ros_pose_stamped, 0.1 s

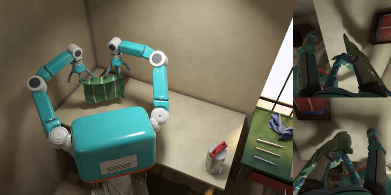R 489 -123 316, -1 -1 -100, -99 -12 1, 0, tips 0 -4 124, 75 0 122, 0 7 123, -83 0 119. L 488 114 315, -1 -1 -100, 100 -1 -1, 0, tips 0 4 124, 75 0 122, 0 -4 124, -76 0 122. Base. Camera -881 63 1460, 68 -19 -71, -27 -96 0
right_pose: {position: {x: 0.4887, y: -0.1235, z: 0.3165}, orientation: {x: 0.749, y: -0.662, z: 0.002, w: 0.006}}
right_gripper: {position: 0.0000}
right_thumb: {thumb_x: 0.0000, thumb_y: -0.0044, thumb_z: 0.1236}
right_index: {index_x: 0.0755, index_y: 0.0000, index_z: 0.1221}
right_middle: {middle_x: 0.0000, middle_y: 0.0067, middle_z: 0.1233}
right_ring: {ring_x: -0.0829, ring_y: 0.0000, ring_z: 0.1189}
left_pose: {position: {x: 0.4883, y: 0.1141, z: 0.3147}, orientation: {x: -0.710, y: -0.705, z: 0.005, w: 0.001}}
left_gripper: {position: 0.0000}
left_thumb: {thumb_x: 0.0000, thumb_y: 0.0044, thumb_z: 0.1243}
left_index: {index_x: 0.0752, index_y: 0.0000, index_z: 0.1217}
left_middle: {middle_x: 0.0000, middle_y: -0.0036, middle_z: 0.1235}
left_ring: {ring_x: -0.0755, ring_y: 0.0000, ring_z: 0.1219}
base: {forward: 0.0000, left: 0.0000, turn_left: 0.000}

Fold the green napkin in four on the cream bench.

right_pose: {position: {x: 0.4891, y: -0.1235, z: 0.3164}, orientation: {x: 0.749, y: -0.662, z: 0.002, w: 0.005}}
right_thumb: {thumb_x: 0.0000, thumb_y: 0.0195, thumb_z: 0.1064}
right_index: {index_x: 0.0762, index_y: 0.0000, index_z: 0.1216}
right_middle: {middle_x: 0.0000, middle_y: -0.0247, middle_z: 0.0973}
right_ring: {ring_x: -0.0849, ring_y: 0.0000, ring_z: 0.1172}
left_pose: {position: {x: 0.4886, y: 0.1141, z: 0.3146}, orientation: {x: -0.710, y: -0.704, z: 0.005, w: 0.001}}
left_thumb: {thumb_x: 0.0000, thumb_y: -0.0211, thumb_z: 0.1052}
left_index: {index_x: 0.0753, index_y: 0.0000, index_z: 0.1217}
left_middle: {middle_x: 0.0000, middle_y: 0.0275, middle_z: 0.0965}
left_ring: {ring_x: -0.0753, ring_y: 0.0000, ring_z: 0.1221}
base: {forward: 0.0000, left: 0.0005, turn_left: -0.008}
